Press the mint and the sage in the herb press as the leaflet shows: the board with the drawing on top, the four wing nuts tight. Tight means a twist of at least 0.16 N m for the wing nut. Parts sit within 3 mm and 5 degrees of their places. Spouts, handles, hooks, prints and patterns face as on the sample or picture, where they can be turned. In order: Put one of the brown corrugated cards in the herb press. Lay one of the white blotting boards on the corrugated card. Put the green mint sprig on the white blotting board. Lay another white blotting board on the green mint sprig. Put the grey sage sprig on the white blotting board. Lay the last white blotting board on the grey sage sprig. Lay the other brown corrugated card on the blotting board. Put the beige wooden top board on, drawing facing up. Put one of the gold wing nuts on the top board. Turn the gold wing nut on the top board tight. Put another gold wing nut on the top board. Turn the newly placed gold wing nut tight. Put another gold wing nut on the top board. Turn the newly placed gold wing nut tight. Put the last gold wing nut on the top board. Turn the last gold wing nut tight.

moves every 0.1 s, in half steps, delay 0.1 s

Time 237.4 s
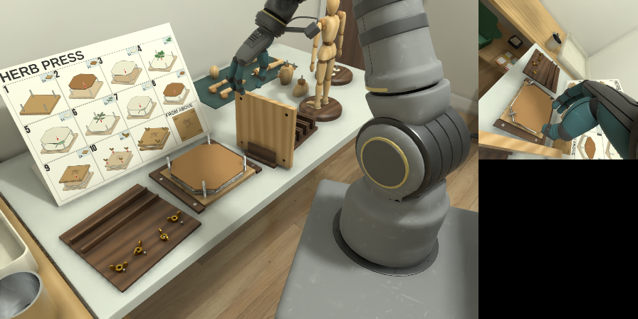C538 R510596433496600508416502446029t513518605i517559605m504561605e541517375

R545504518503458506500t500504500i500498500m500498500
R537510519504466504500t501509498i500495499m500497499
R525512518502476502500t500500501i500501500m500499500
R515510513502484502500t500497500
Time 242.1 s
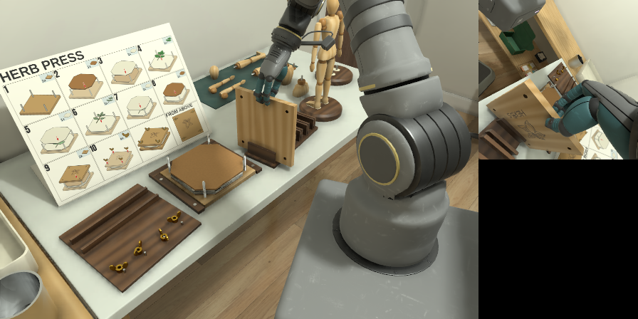C538 R519606438488599509438500422007t513528604i517547605m504548605e540525386

R494442498502500496500
R481448488509500487500
R462458477522502476500
R435478458537504461500
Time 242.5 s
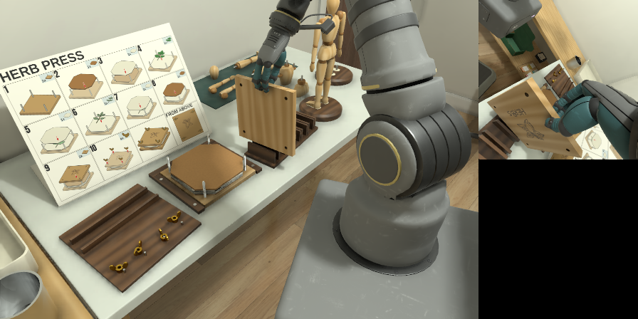C538 R517598437492599512438505422007t513528604i517547605m504547605e541522382

R414496445550506448500
R399512435561506439500
R393526435568504435500
R393540437574502436500
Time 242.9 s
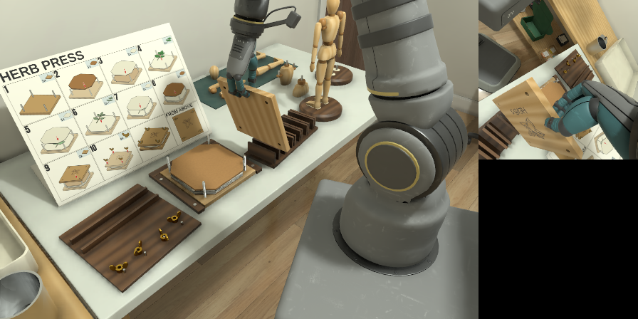C538 R505598429522590538443543430007t514528604i517547605m504547605e538515368

R395554437576500436500e409524438
R397570439578498436500e373552435
R403582442578498436500e346586427
R408590444579500438500t499518494m500495498e338622416
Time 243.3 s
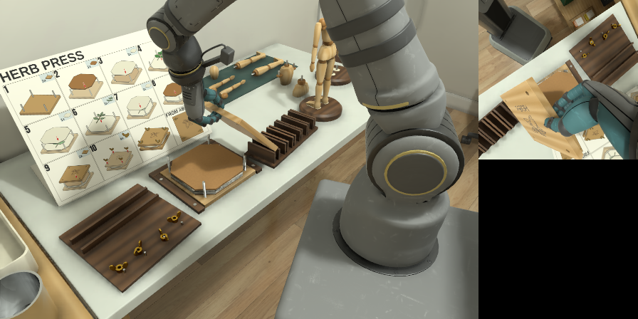C538 R490606420549554568467584457007t514527604i517547605m504546605e526517358

R416592447577502440500
R430586452573502448500
R443576461562502455500
R462558473547500468500
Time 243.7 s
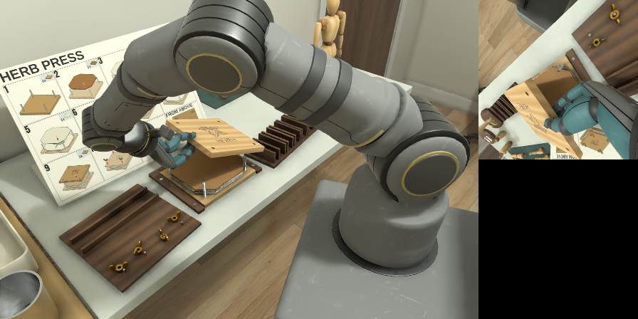C538 R476619412560505580498600496007t514527605i517547605m504546605e501539345

R475540482532500477500
hold
hold
R500502500
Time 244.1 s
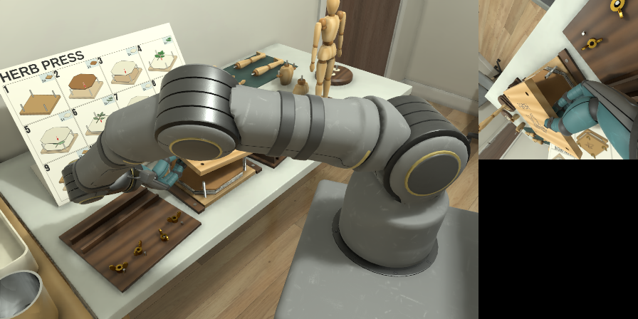C538 R472625409559483579510599514007t514527605i517547605m504546605e493558341

hold
hold
hold
R502498502502500498500
hold
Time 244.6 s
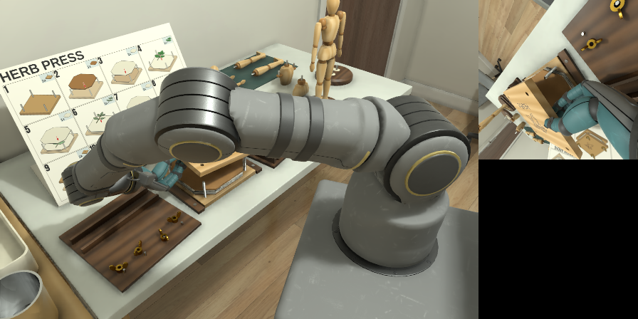C538 R472625409559483579511598514007t514527605i517547605m504546605e493558341

R502502502500498496500
R500506502499496494500
R502512502497494488500
R502518502497492486500
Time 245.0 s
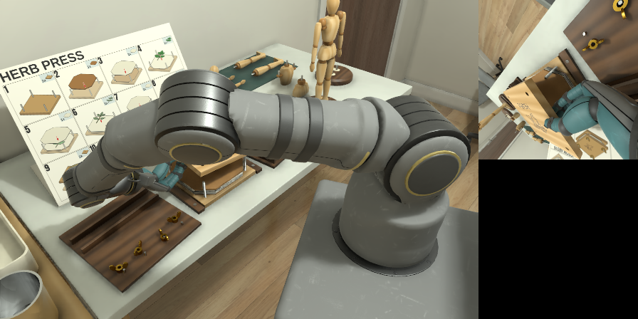C538 R472626409557481580513598514007t514527605i517547605m504546605e493559341

R502518502497492486500t499518493
R502514502499494488500
R502508502499496492500
hold
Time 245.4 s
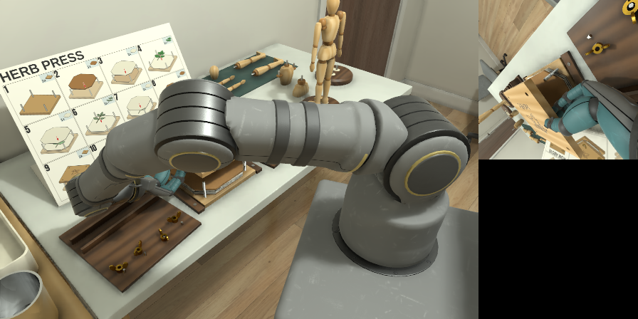C538 R472628409553478582519597513007t513527605i517547605m504546605e492562341

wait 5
R502498502
hold
hold
hold
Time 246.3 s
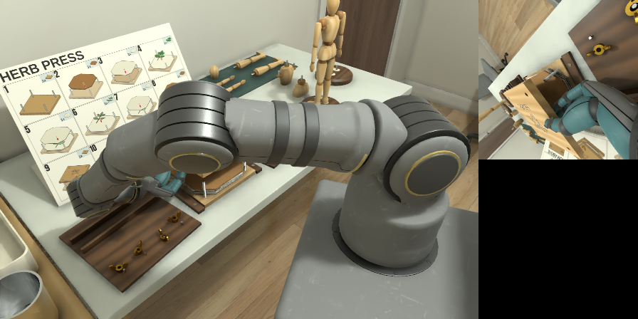C538 R472629409552478583520597513007t513527605i517547605m504547605e492562341

R502504500502502500500
R500510500
R500516500504504502500
R500520500t498518493
R500520502
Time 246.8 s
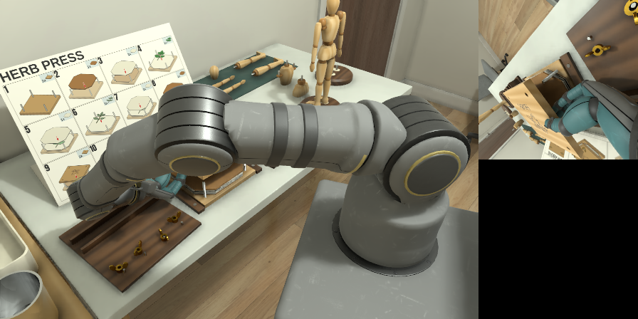C538 R472630409553478582520597513007t513527605i517547605m504547605e492564341

R502518502
R500512502
R502508500
hold
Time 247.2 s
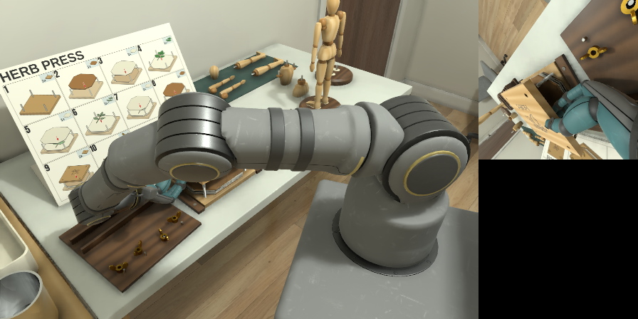C538 R472633409554478581519597514007t512527605i517547605m504547605e491567342

hold
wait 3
R498498500500498500500
hold
hold
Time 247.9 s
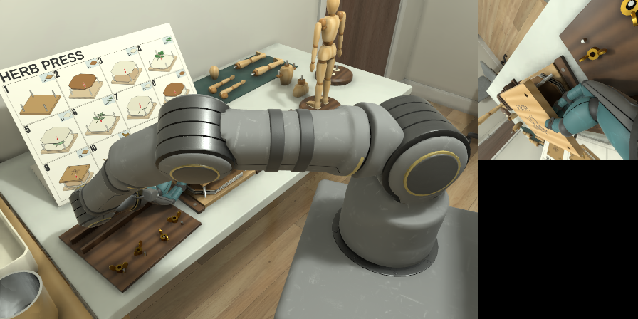C538 R472634409554478581519597514007t512527605i517547605m504547605e491567342

R498500500
hold
Rt500519493i501491497m500495498
hold
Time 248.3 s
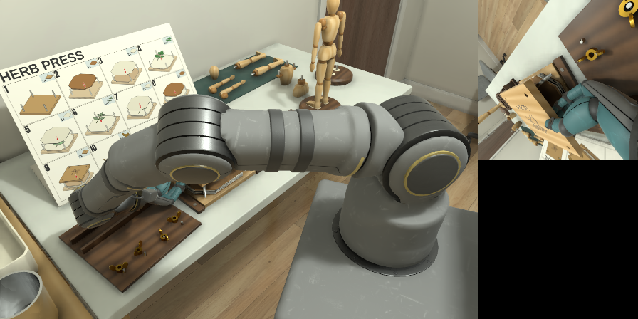C538 R472634409553478582519597514007t512527605i517547605m504547605e491567341

hold
R502498502502498500500
R502500502i499493497
R502502502502498502500
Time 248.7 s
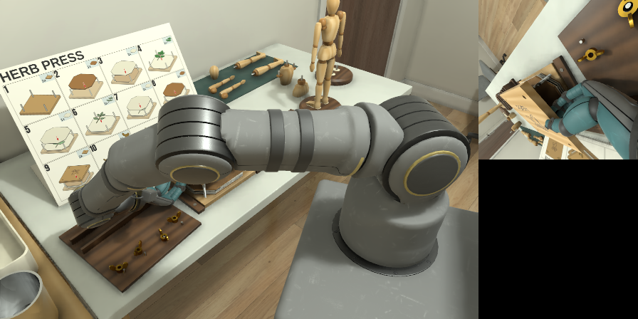C538 R472634409553478582519597514007t512527605i519547605m503547605e491567341

R502504502501498506500
R502506500501498508500
R502506500501500508500
R500506500
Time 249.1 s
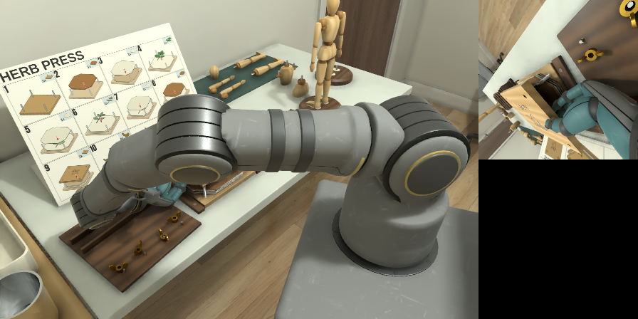C538 R472635409553479582516598515007t512527605i518547605m503547605e491566341

hold
Rt501519493i499492497
hold
hold
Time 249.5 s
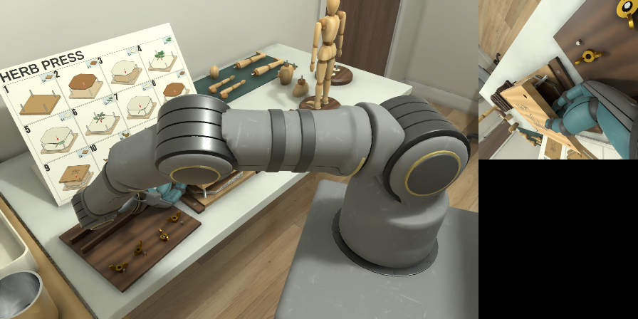C538 R472636409553480582514598515007t512527605i518547605m503547605e491566341

hold
hold
R502498502500500502500t501510497i500496499m500497499
R502498502498500504500t499500500i500499500m500499500
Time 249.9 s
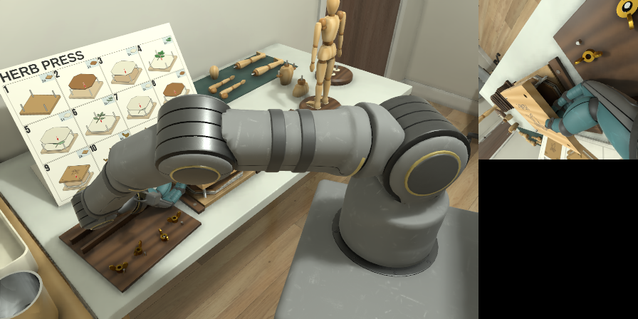C538 R472636409553480582514598515007t512527605i518547605m503547605e491566341

R500498500496500506500t500499500i500501500m500501500
R500498500493500507500t500499500i500502500m500502500
R498498498493500507500t500499499m500503500
R494498496493500507500t500498499i500503499m500504500
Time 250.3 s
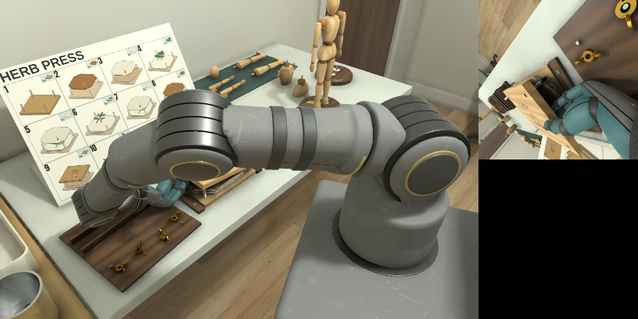C538 R472636409554483583511599513011t513524605i518549605m503548605e492565341

R489498489494500505500t500496500i500506500m500509500
R483498483494500505500t500498500m500508500
R480498478494500505500m500504500
R480494476494500505500
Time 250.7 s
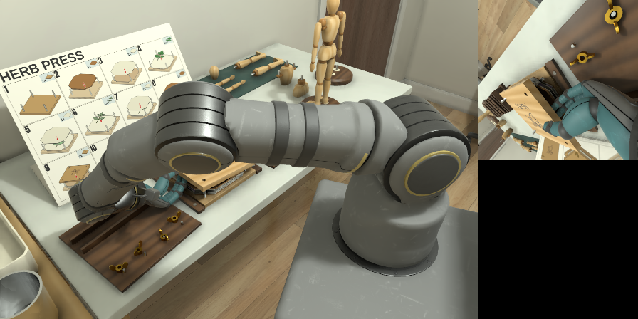C538 R470635407554488583507599509020t512522605i518555605m503556605e492563341

R480482478494500505500
R481466482
R485448485
R489436489
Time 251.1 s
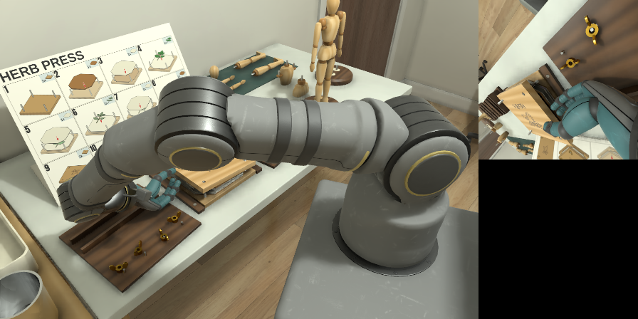C538 R467633403555493583504600506021t513522604i518556605m503556605e492560340

R491436491
R495444494
R496458496500500500500
R498472498
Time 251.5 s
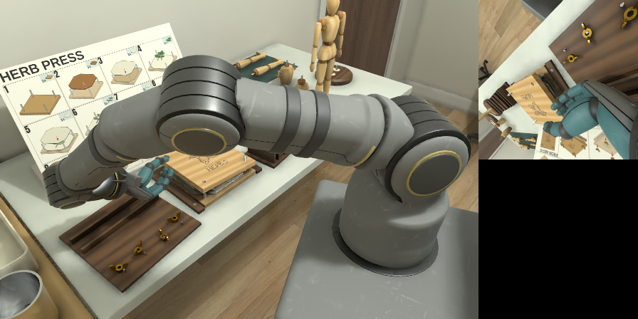C538 R465624401555493583504600505021t513522604i518556605m503556605e494554339

R498484500
hold
hold
hold
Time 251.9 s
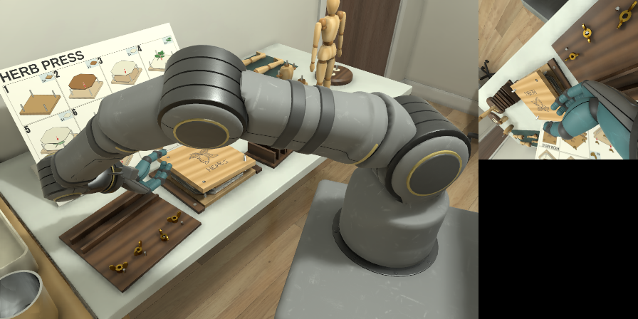C538 R465620401555493583504600505021t513522604i518556605m503556605e495552339

hold
R502500502496502506500t500501500i500499500
R503500506491504513500t501506499i499496499m500498500
R505500510482510525500t500502500i500498500
R511502517473516538500t500504499i500497499
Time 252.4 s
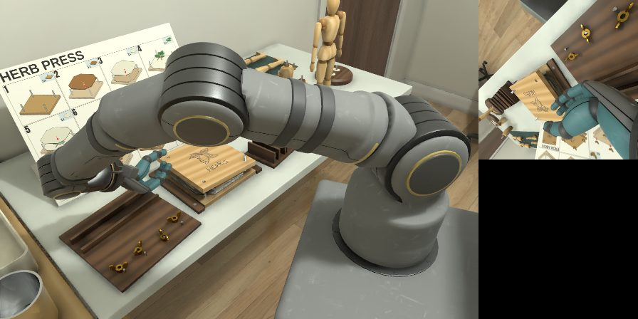C538 R465620401555496583501600504019t513523604i518554605m503556605e495551339

R512504523462522551500t501509498i500494499m500497499
R516504529455526562500t500501500i500499500m500499500
R517506532450528568500t500505499i500497499m500498499
R521506534448528570500t499496502i500503501m500500501
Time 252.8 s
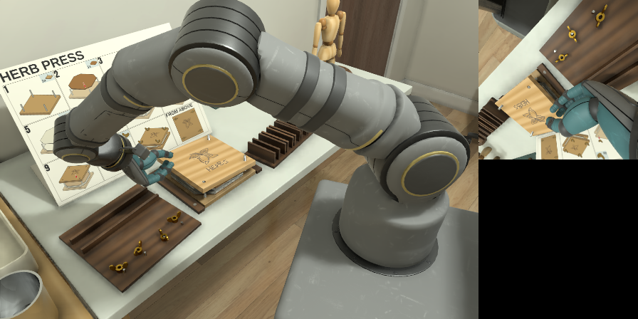C538 R467622404561526575476596486009t514530603i518550604m503553605e500540346

R521508534448528572500t499496501i500503501
R521506534448530572500e578438581
R523508534448530572500t500498500
R525508536448530572500
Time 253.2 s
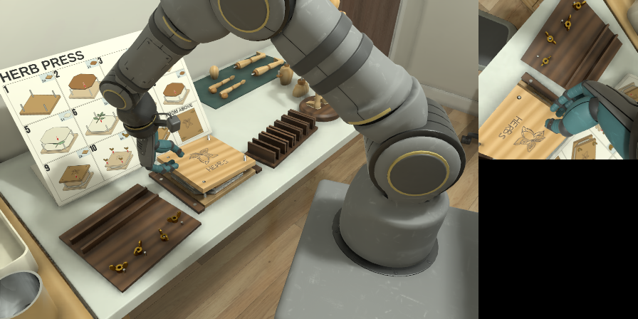C538 R470625408553568552439572468014t512526604i518553605m503553606e512528359

R525510536450530570500
R525510536450528568500
R521510532457526563500
R520508528463522553500
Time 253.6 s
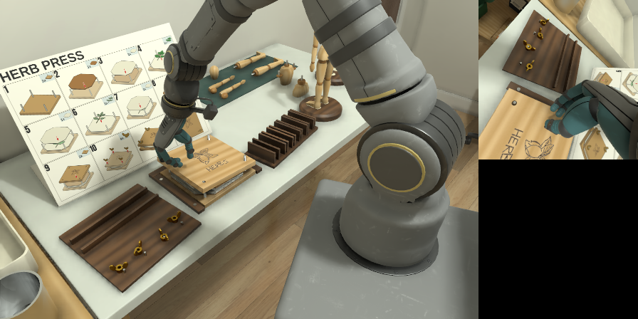C538 R473628413527594521412533466015t513526604i518553605m503553606e525524374

R512506521473516540500
R509504513480510528500
R503502506
hold
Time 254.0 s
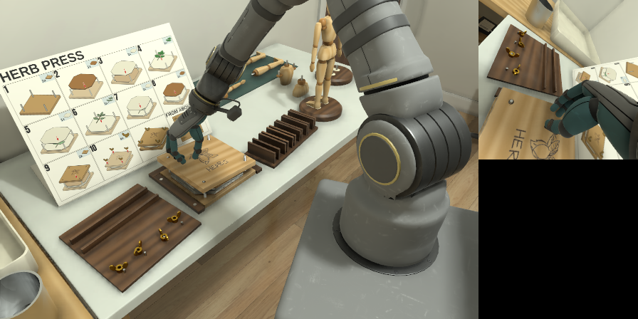C538 R475629416503600502404504472015t513526604i518553605m503553606e535526385

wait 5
R498500500
hold
hold
R500502500
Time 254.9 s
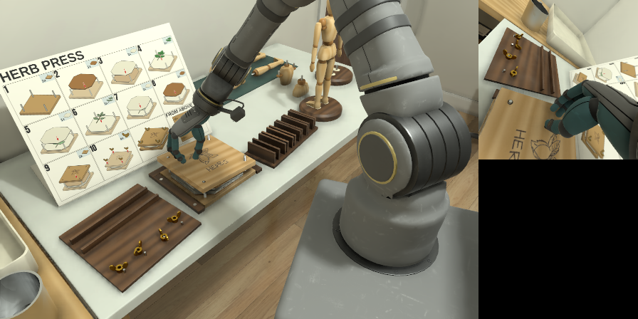C538 R475629416500600500404500473015t513526604i518553605m503553606e536526386

R500506500
R500512500
R500514500
R500514500
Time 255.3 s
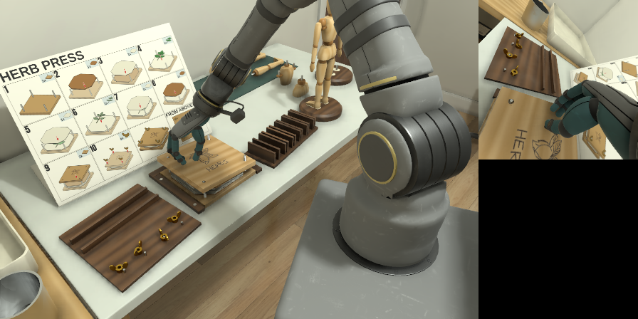C538 R475631416500600500404500473015t513526604i518553605m503553606e536527387

R500514500
R500514500
R498516500
R498516502500502500500
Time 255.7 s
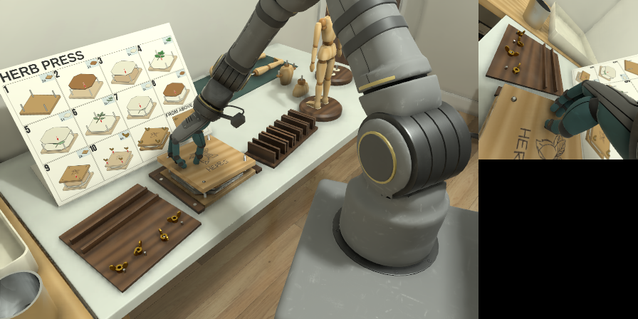C538 R475633416500600500404500473015t513526604i518553605m503553606e536528388

R500516502
R500514500
R500510500
R500508500
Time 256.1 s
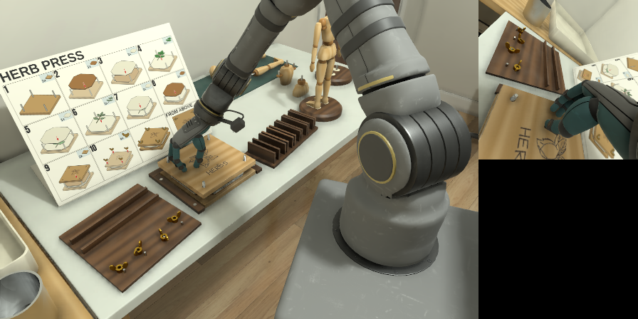C538 R475636416500600500404500473015t513526604i518553605m503553606e536530390

hold
R500504500
hold
hold
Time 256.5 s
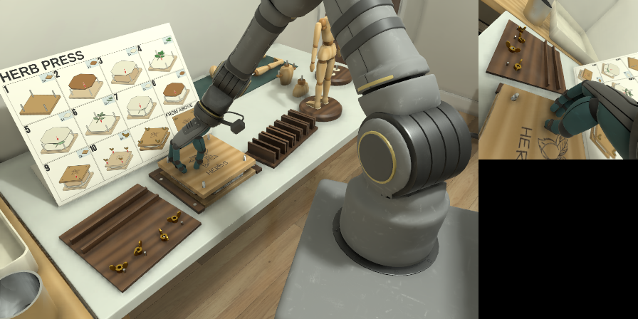C538 R475636416500600500404500473015t513526604i518553605m503553606e535530390

R500498500t500496500i500504500m500504499
R500492500t500495500
R500480500m500504500
R500468498502504500500m500501500
R497466490502514496500t501500500
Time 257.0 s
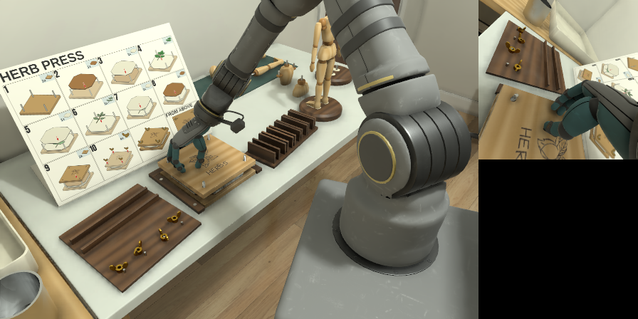C538 R475635416500600500404500474022t512522604i518556605m503557605e536529389

R492472477502528494500t500501500
R485484463503548492500
R482496452503564490500
R482502446503570490500
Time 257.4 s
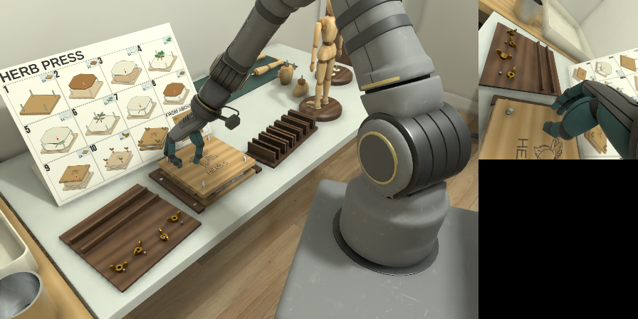C538 R474631413502600501401503486022t513522604i518557605m503557605e536524384

R487508445503572490500
R491512441503572492500
R491512437502580496500
R487510437504586502500
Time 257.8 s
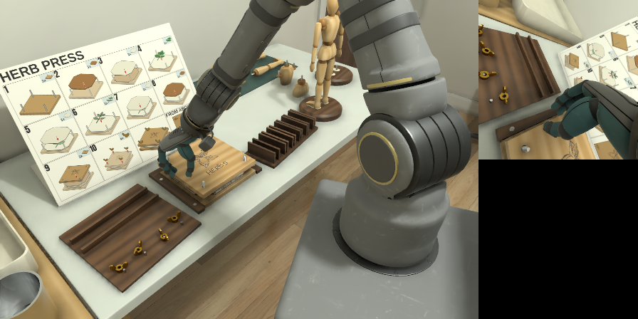C538 R471632404508600500404508526022t513522604i518557605m503557605e537521380

R483508434505588508500e484528529
R485512437507584513500e460530517
R491512443507576513500e451530510
R494510455505562510500
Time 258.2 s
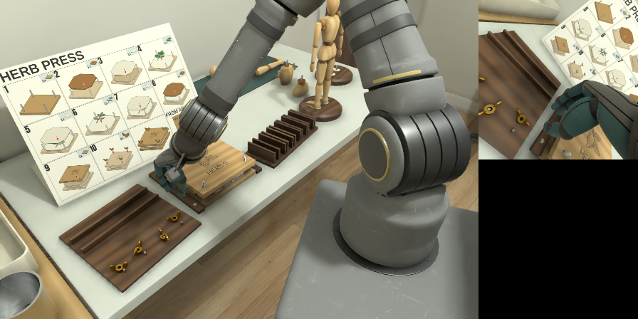C538 R469634393506600498427505568022t513522604i518557605m503557605e537525386

R497508468503544508500
R498506480504528504500
R499504490502516502500
hold
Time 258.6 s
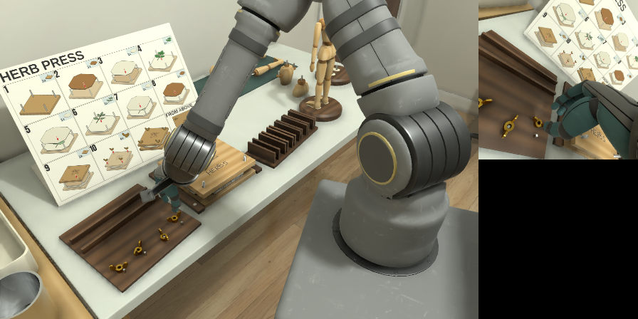C538 R468636387500600500449500586022t513522604i518557605m503557605e531529386

hold
hold
R500504502
R500512502
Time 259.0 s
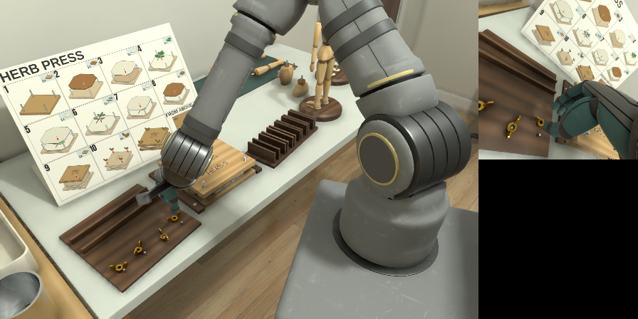C538 R468636386500600500452500588022t513522604i518557605m503557605e530529386

R500524500500498500500
R502534500
R502540500
R502538500
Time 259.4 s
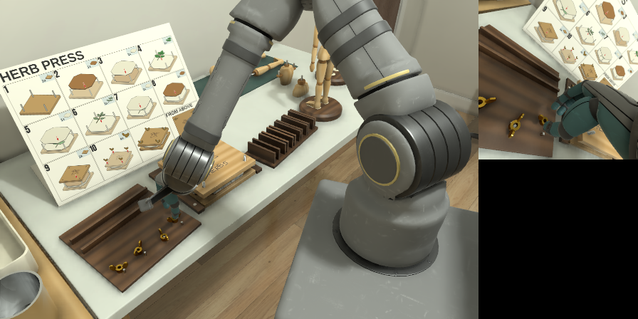C538 R468640386500600500452500588022t513522604i518557605m503557605e528532387

R502530500
R500518500
R500510500
R500504500498500500500
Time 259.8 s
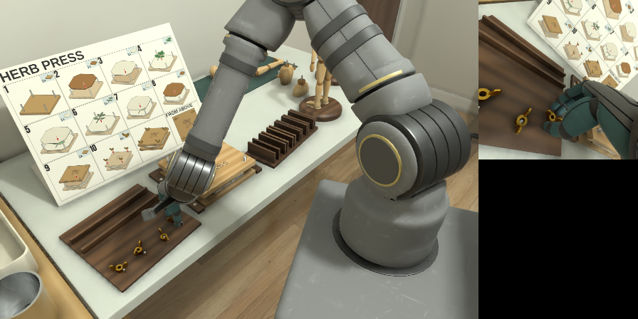C538 R469644386500600500451500587022t513522604i518557605m503557605e525535389

hold
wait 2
Rt500502500i500497500m500498500
Rt500504500i500495500m500496500
Rt500504500i500494500
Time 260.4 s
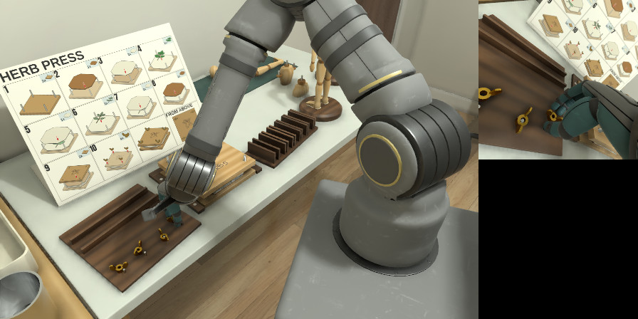C538 R469645386500600500451500587022t513522604i518557605m503557605e525536389

Rt500504500i500494499m500496500
Rt500504500i500494499m500496500
Rt500504500i500494500m500496500
Rt500504500m500496500
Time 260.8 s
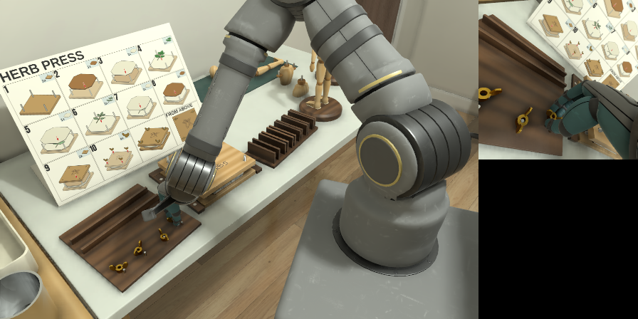C538 R469645386500600500451500587011t513527604i518550605m503552605e525536389

Rt500499500i500501500m500496500
Rt500499500m500496501
Rt500503499i500497499m500501500
Rt501508498i499494499m500500499
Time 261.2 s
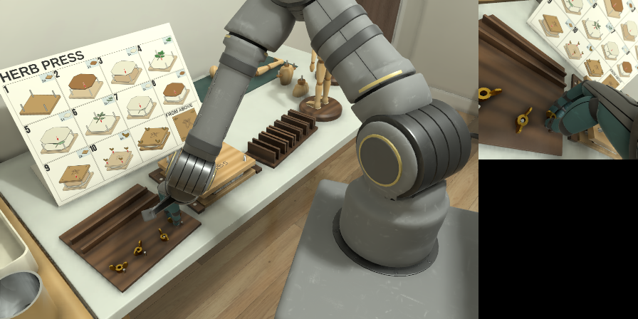C538 R469645386500600500451500587009t513527605i518549605m503548606e525536389

Rt501511497i499492498m500499498
Rt500506499i500496499m500499499
Ri500496499
Rt500507498i500495498m500498499
